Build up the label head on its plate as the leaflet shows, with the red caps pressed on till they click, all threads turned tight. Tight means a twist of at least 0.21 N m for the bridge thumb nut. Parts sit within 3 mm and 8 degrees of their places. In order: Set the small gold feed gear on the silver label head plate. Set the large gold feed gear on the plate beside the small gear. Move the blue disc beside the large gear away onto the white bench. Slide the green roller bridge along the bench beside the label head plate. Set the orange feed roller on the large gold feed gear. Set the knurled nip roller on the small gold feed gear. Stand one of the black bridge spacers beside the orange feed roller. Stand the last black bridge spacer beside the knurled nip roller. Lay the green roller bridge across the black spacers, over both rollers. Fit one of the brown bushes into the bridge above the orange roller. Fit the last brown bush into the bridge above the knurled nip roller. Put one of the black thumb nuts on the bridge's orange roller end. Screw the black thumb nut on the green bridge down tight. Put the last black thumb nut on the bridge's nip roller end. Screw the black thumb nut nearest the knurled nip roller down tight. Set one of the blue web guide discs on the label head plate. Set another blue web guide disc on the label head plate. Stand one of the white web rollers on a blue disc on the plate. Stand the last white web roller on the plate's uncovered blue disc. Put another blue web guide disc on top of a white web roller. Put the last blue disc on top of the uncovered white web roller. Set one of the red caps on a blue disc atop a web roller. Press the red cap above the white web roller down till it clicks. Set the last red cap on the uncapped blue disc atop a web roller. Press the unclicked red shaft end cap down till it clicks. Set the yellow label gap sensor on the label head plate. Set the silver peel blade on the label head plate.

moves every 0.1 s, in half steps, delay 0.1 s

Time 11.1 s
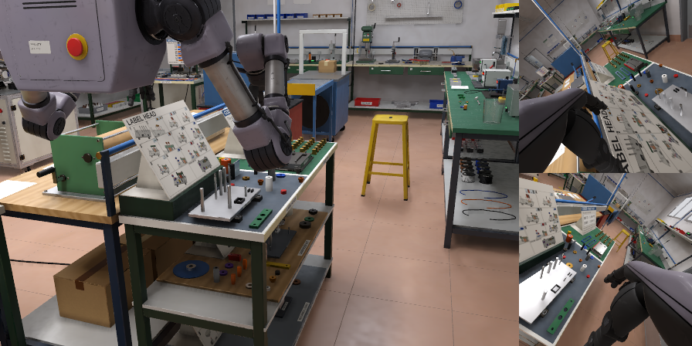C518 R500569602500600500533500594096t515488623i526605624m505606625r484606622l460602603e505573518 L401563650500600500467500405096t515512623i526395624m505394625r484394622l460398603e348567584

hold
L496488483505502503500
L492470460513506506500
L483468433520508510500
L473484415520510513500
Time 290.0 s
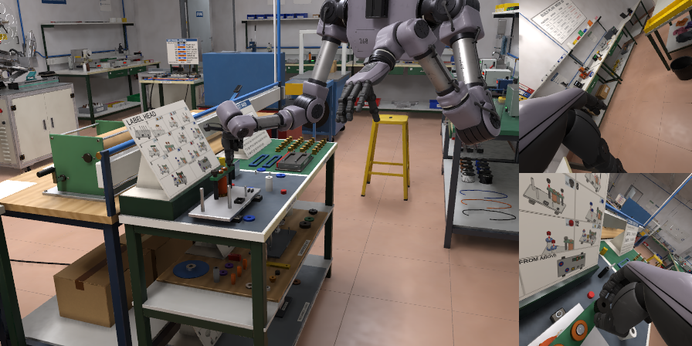C518 R470625679500600504498496600025t515527624i522568625m505567625r488542557l473539553e544580687 L562561545500598479584512553096t515512623i526395624m505394625r484394622l460398603e642571562

Rt500497499i500502500m500503500
R500500500500488500500t500497500r500499502l500499502
R500500500500448500500m500501500r500499505l500499504
R503502499500406500500i500501500r500499506l500499505
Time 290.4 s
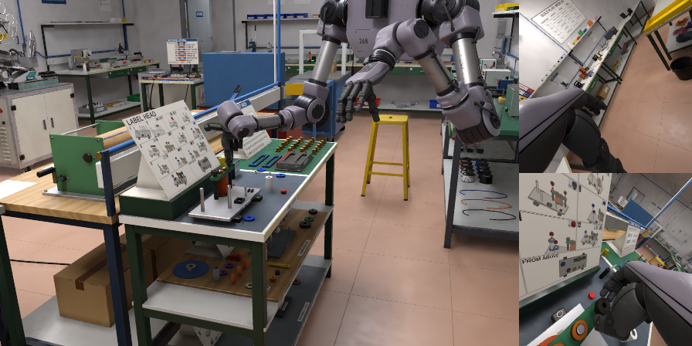C518 R469624679500600504491496600032t515524623i523571625m505570625r488541558l473538554e544580687 L561561545499598479584512553096t515512623i526395624m505394625r484394622l460398603e642571561

R506502501500386500500t500499501m500501501r500499506
R504500500500380500500l500500503
R502498501499380502500
R502500501499382502500r500500501
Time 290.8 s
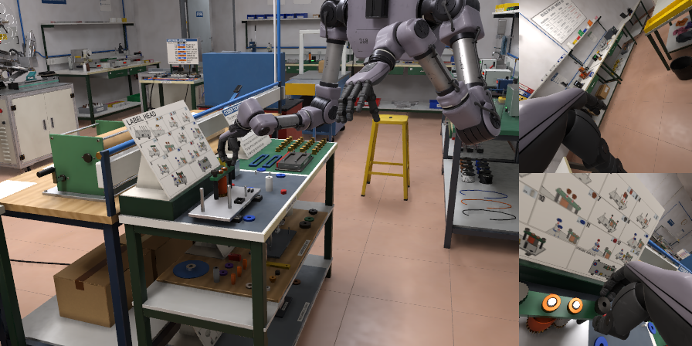C518 R470625679498600503422497563034t515522624i523571625m505571626r489540565l473538559e560584700 L562561545500598479584512553096t515512623i526395624m505394625r484394622l460398603e642571561

R503500502499378502500
R502498504499380502500
R501498503497378501500
R502498501498380499500
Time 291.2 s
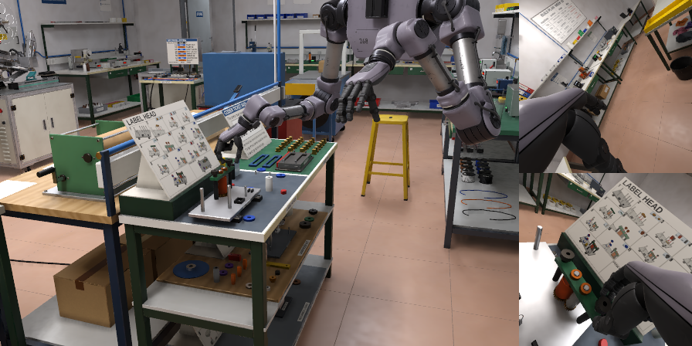C518 R470625679496600501402496482035t515522625i523572625m505571626r489540566l473538559e565579726 L562561545500598479584512553096t515512623i526395624m505394625r484394622l460398603e642571561

R502498501498388499500
R500498500497394498500
R498498503497394498500
R495498504498396499500
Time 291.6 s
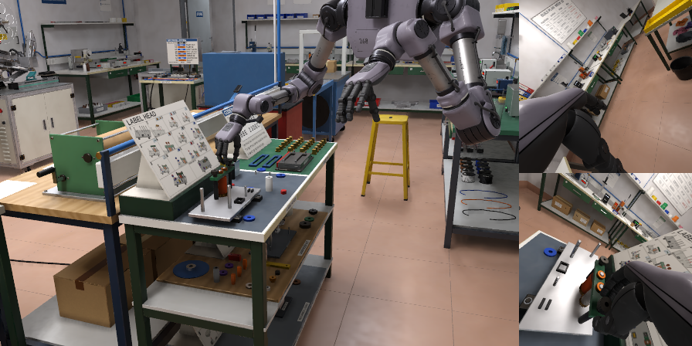C518 R471625679498600498444497417035t515522625i523572625m505571626r489540566l473538559e550563748 L562561545499598479584512553096t515512623i526395624m505394625r484394622l460398603e642571561

R497496501498392499500
R499496497498386496500
R498496499498380496500t500504500i500497500m500496500
R497496498497382498500t500506500i500496500m500494500
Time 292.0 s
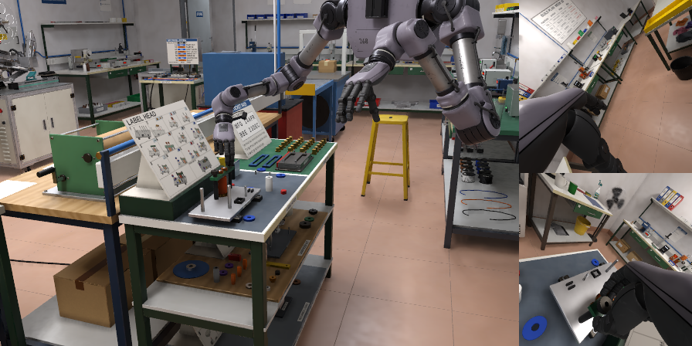C518 R470625680500600498509498400035t515522625i523572625m505571626r489540566l473538559e532558745 L562561545500598479584512553096t515512623i526395624m505394625r484394622l460398603e642571562

R499496497498404496500i500496500
R500496496499448497500t500504500i500496500m500499499
Rt500504499i500499500m500497499
Rt501513496i500495498m500493497r500501498l500500498
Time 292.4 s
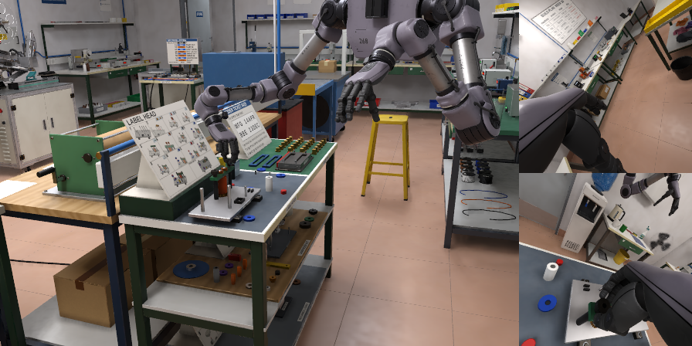C518 R470624680502600496567496426025t515527625i522567625m505567625r489540566l473538559e523563727 L561561545499598479584512553096t515512623i526395624m505394625r484394622l460398603e642571562

Rt502521493i499492497m500489496r500500497
R501500498500526500500t502519494l500500497
R503500499502572501500t502519494i500494499m500490496r500500497
R503500499500604500500r500500497l500500498
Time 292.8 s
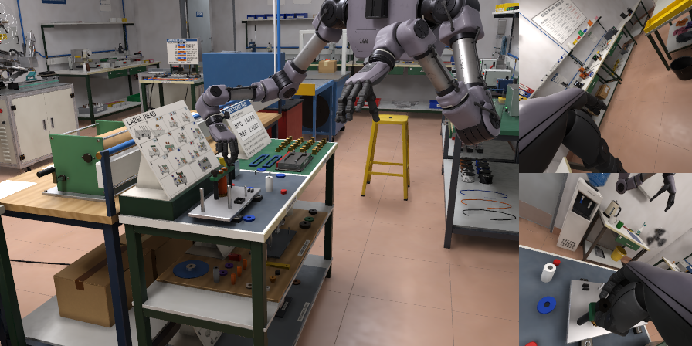C518 R470625680502600497557496418021t515529624i522565624m505565625r489540563l473538557e524563729 L561561545499598479584512553096t515512623i526395624m505394625r484394622l460398603e642571561

R502500501500614500500t502518495l500500498
R502502501499612502500t501516495r500500497l500500498
R503502499499608502500t501515496m500490497l500500498
R501500498497606501500t501513496i500495499m500491497r500501497l500501498
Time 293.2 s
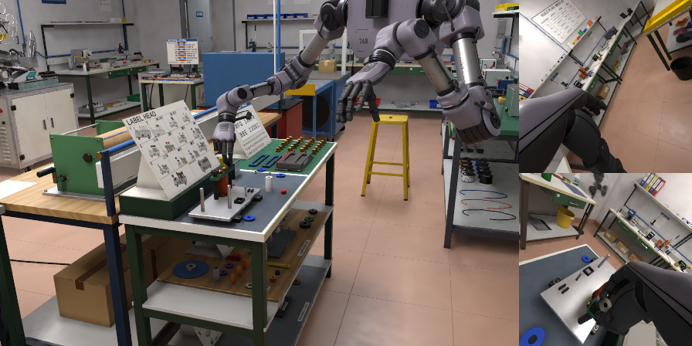C518 R470625680500600498480498402021t515530624i522565625m505566625r489540559l473538554e535557749 L562561545499598479584512553096t515512623i526395624m505394625r484394622l460398603e642571561

R501500498499604502500t501512497l500501498
R501502498501604503500t501511497i500496499r500501498l500501498
R501502498501610503500t501510497m500492497r500501499
R500500500501614503500t500509497r500501499l500501499
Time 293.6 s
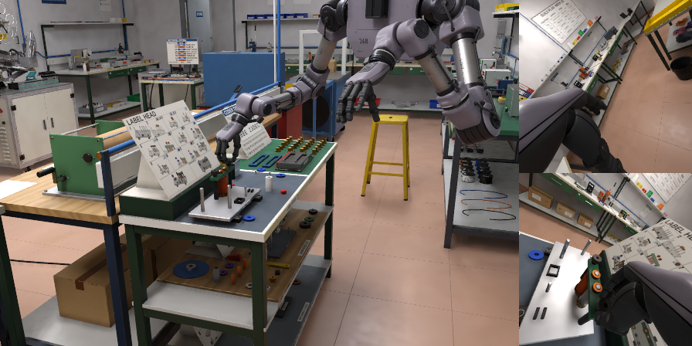C518 R470625679498600497418497442021t515530624i522565625m505566625r488541557l473539552e553566746 L562561545500598479584512553096t515512623i526395624m505394625r484394622l460398603e642571561

R499502502503618502500i500497499m500492498r500502499
R499502502504620500500i500496499l500501499
R500500500503620499500t500512497i500495499m500492497
R499500502503620499500t501513497i500494499m500491497
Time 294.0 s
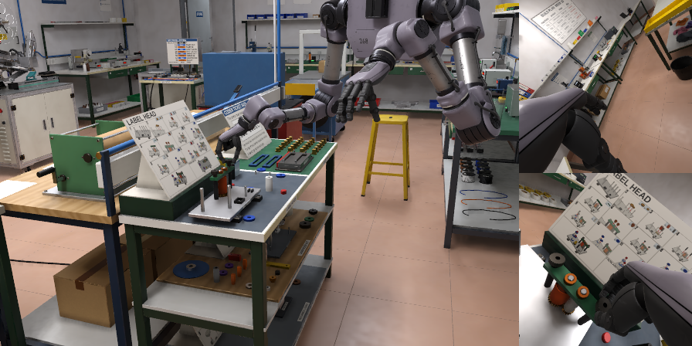C518 R470625679497600500403497523022t515529624i522566625m505566625r488543556l472540551e565580721 L562561544500598479584512553096t515512623i526395624m505394625r484394622l460398603e642571562

R499502502503618499500
R499502502503620499500t500511497i500495498m500493497
R499500502503618499500t500505499i500498499m500498499
R499500502501616498500t500501500i500501500m500501500
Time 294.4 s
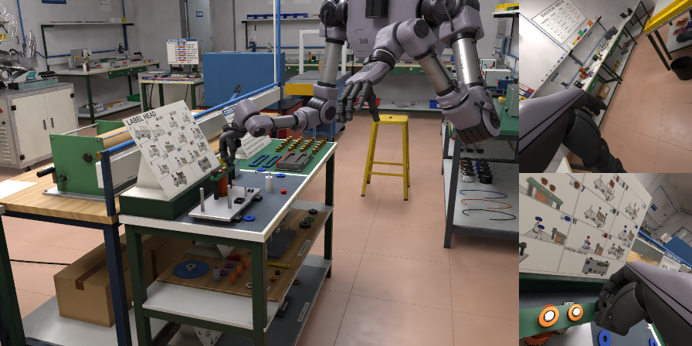C518 R469625679498600503453497588022t515529624i522565625m505565625r488543556l472540551e557583696 L561561545499598479584512553096t515512623i526395624m505394625r484394622l460398603e642571562

R501500503501582498500t500500499m500501500
R501500503503534499500t500500499i500501500m500501500
R503500502t500499500i500501500m500501500
Rt500499500i500503500m500503500
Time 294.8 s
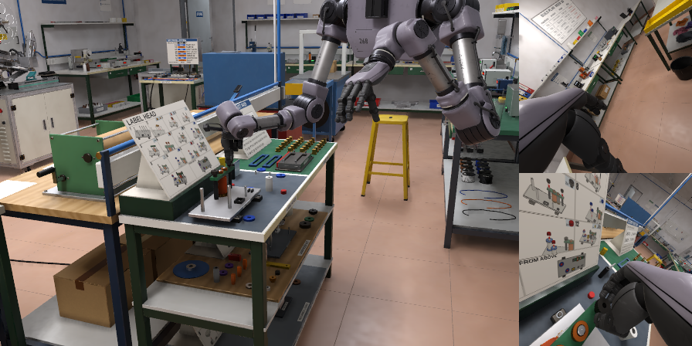C518 R470625679500600504499496600025t515527624i522567625m505567625r488543556l472540551e544580687 L562561545499598479584512553096t515512623i526395624m505394625r484394622l460398603e642571562

Rt500497500i500504500m500504500
R500500500500496500500t501497500i500503500
R500502500498462499500i500501500
R501502498498416499500t500498500m500501500r500498504l500498504
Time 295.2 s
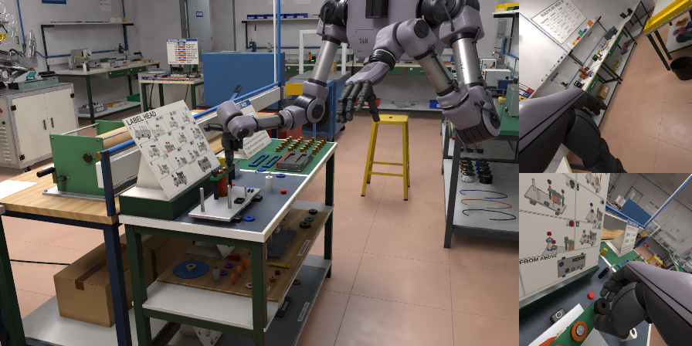C518 R470625679500600505498495600031t515525624i523570625m505570625r488543556l472540551e544580686 L562561545499598479584512553096t515512623i526395624m505394625r484394622l460398603e642571561

R504502500500388500500r500497506l500499504
R504500500499382502500i500501500r500498507l500499505
R502498501499380502500r500499506l500499505
R503498502499378502500r500500504
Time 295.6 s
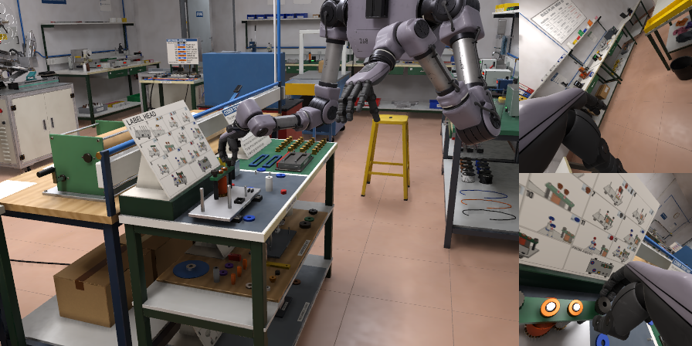C518 R470625679498600503435497576033t515523624i523570625m505571625r489541561l473539555e559584698 L562561545500598479584512553096t515512623i526395624m505394625r484394622l460398603e642571561

R503498502499378502500r500500503l500499503
R502498501499380502500
R499498502497382501500
R499498502497380501500
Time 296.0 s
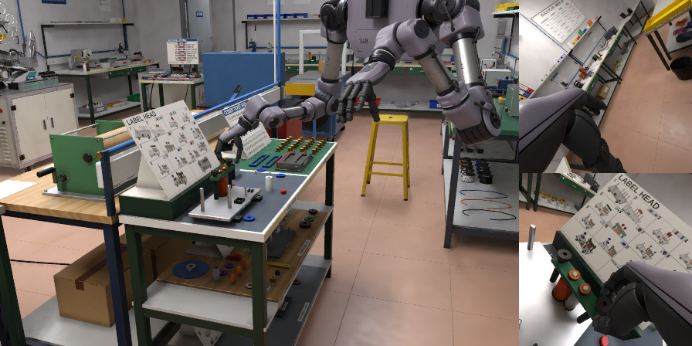C518 R470625679497600501401497488034t515523624i523571625m505571625r489541566l473537559e565579724 L562561545500598479584512553096t515512623i526395624m505394625r484394622l460398603e642571561

R501496503497386501500
R502498501498392499500
R500498500498396499500
R497498501498394499500
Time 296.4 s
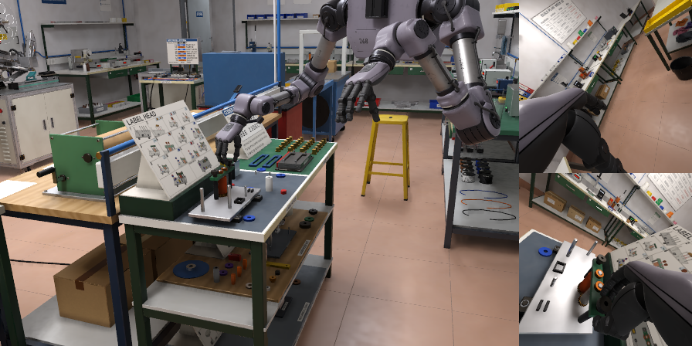C518 R471625679497600499439497421034t515523624i523571625m505571625r489541566l473537559e551564747 L562561545499598479584512553096t515512623i526395624m505394625r484394622l460398603e642571561

R496496502497392498500
R497496501498388496500
R497496498497382498500t500501500i500499500m500498500
R498496496497380498500t500504500i500496500m500495500
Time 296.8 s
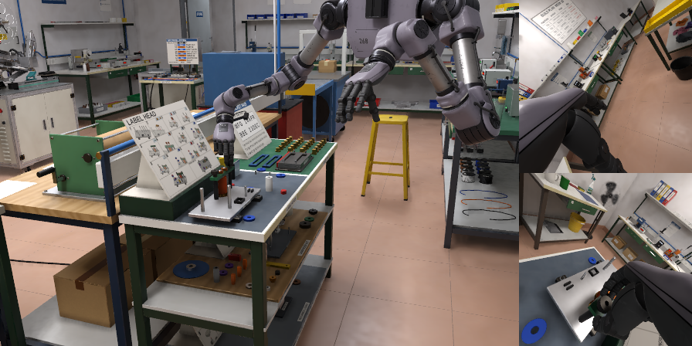C518 R470625680500600498512498401034t515523624i523571625m505571625r489541566l473537559e533557747 L561561545499598479584512553096t515512623i526395624m505394625r484394622l460398603e642571562

R499496497499392497500
R500496496499436497500i500497500m500498500
R501498498501476498500t500503500i500497500m500501500
Rt500499500i500501500m500499500
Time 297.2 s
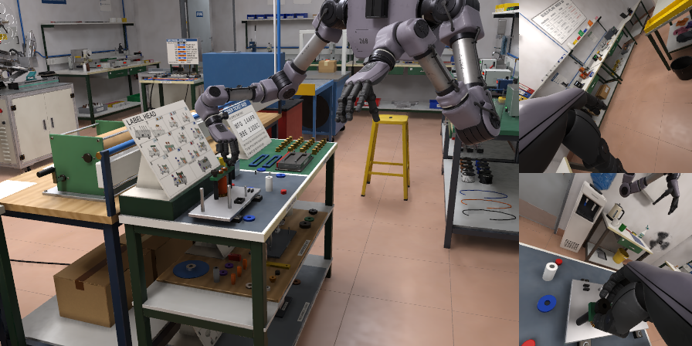C518 R470625679502600496565496424027t515526624i522568625m505567625r489541566l473537559e523563727 L561561544499598479584512553096t515512623i526395624m505394625r484394622l460398603e642571562

Rt501509498i500496499m500494498r500500499l500500499
R498500499500514500500t502521494i499491498m500488496r500500497l500500498
R500500500500556500500t503530489i499486496m500484494l500500497
R502500501500596500500t502527490m500486495r500500497
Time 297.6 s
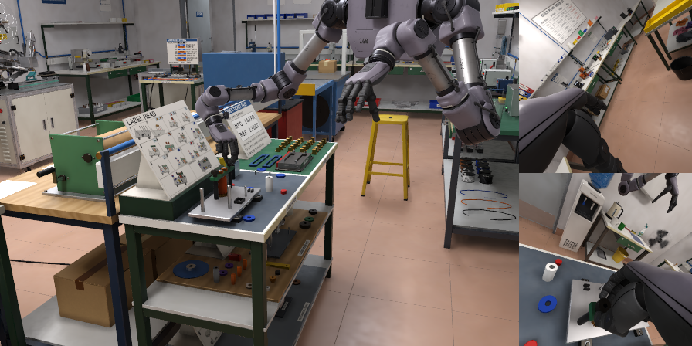C518 R470625680502600497564496423022t516529624i522565624m505565625r489541565l473537558e523563728 L562561545499598479584512553096t515512623i526395624m505394625r484394622l460398603e642571561

R503500499500614500500t502525491r500500497l500500498
R503500499499614502500t502520493i499490497m500487495l500500498
R503502499499610502500t502518494i499491498m500489496r500500497l500500498
R503500499499606502500t501513496i500494499m500491497l500500498
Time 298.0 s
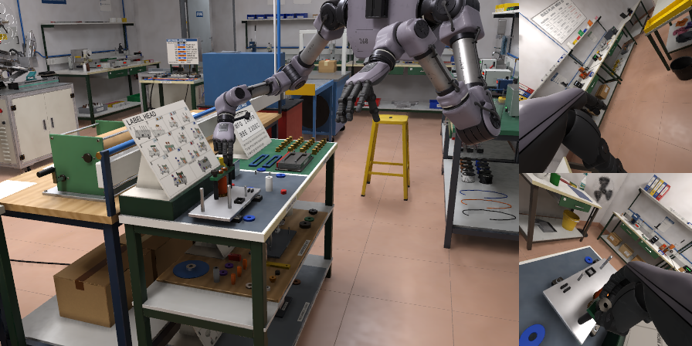C518 R470625680500600497486497401020t515530624i522565625m505566625r489541561l473537555e534557747 L562561545499598479584512553096t515512623i526395624m505394625r484394622l460398603e642571561

R501500498499604502500t501511497i500495499m500492498r500501497l500501498
R501502498499602502500t501509498i500496499m500493498r500501497l500501498
R500502500501606503500t501507498l500501498
R500502500501614503500t501506498i500497499m500494498r500501498
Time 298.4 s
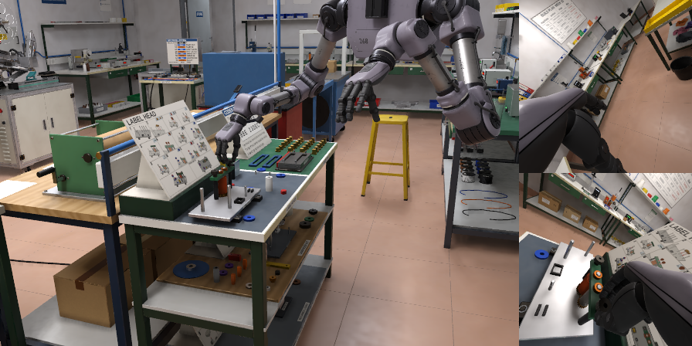C518 R470625679498600497422497437021t515530624i522565625m505566626r488542557l473538553e551565747 L562561545499598479584512553096t515512623i526395624m505394625r484394622l460398603e642571561

R500502500502618501500l500501499
R500502500502620501500r500501499
R500502500504620500500t500510497i500495498m500492497l500501499
R500500500504622500500t500513497i500494499m500491497
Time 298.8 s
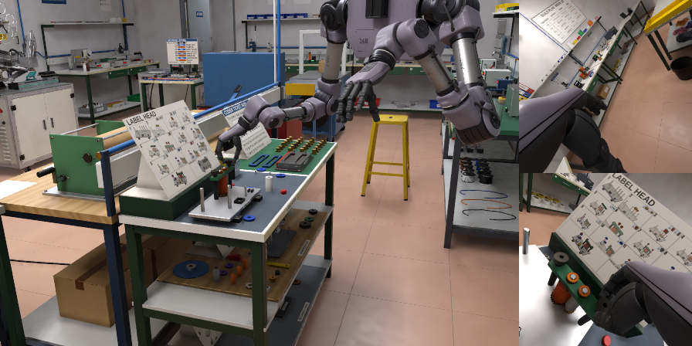C518 R470625679496600499401496516022t516529624i522565625m505566625r488543556l472539551e565580723 L562561545500598479584512553096t515512623i526395624m505394625r484394622l460398603e642571562

R499500502503620499500t500514496i499493498l500501500
R499500502503620499500t500516495i499492498m500490496
R499500502501618498500t500508498i500496499m500495498
R501500503501622498500t500500499i500501500m500501500l500499500
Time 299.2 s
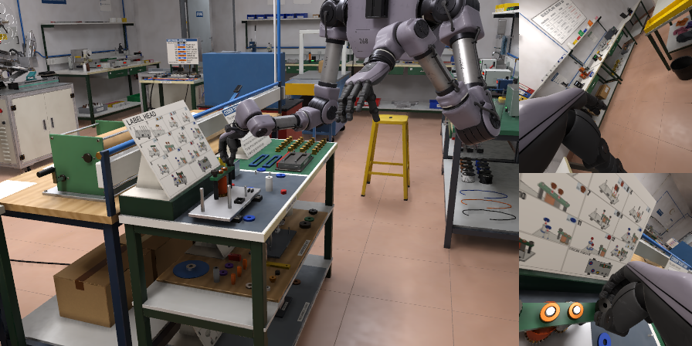C518 R469625679497600502448496585021t516529624i522565625m505565625r488543555l472540551e558584698 L562561545499598479584512553096t515512623i526395624m505394625r484394622l460398603e642571562

R502500501501594498500t500499500
R502498501504550498500i500502500m500501500
Rt501500500m500501500
Rt501499500i500501500m500502500
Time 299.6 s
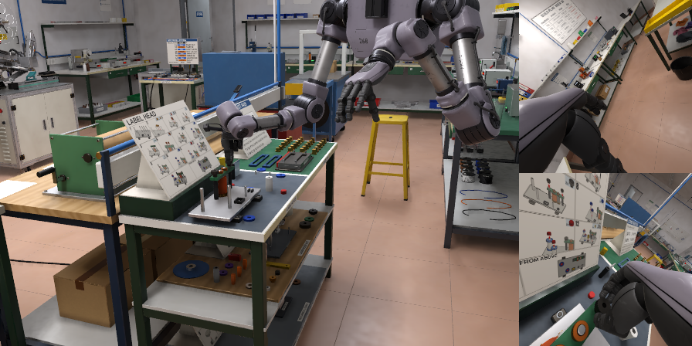C518 R470625679500600504499496600025t515527624i522567625m505566625r488543555l472539551e544580687 L561561545499598479584512553096t515512623i526395624m505394625r484394622l460398603e642571562

Rt500497500i500503500m500504500
hold
R500502500500474500500r500500501
R501502498498428499500m500502500r500498505l500499504
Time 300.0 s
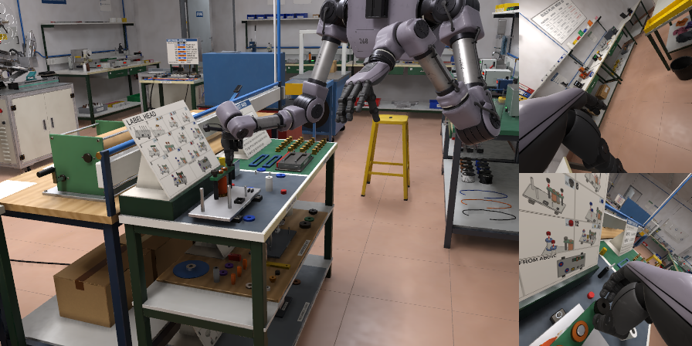C518 R469625679500600505497495600031t516524624i523570625m505570625r488543555l472539551e544580686 L562561545499598479584512553096t515512623i526395624m505394625r484394622l460398603e642571561

R504502500498394499500t499499500i500501500r500497506l500498505
R506500501499382502500r500497507l500498505
R502500501499380502500r500499506l500500505
R502500501499378502500t500499501
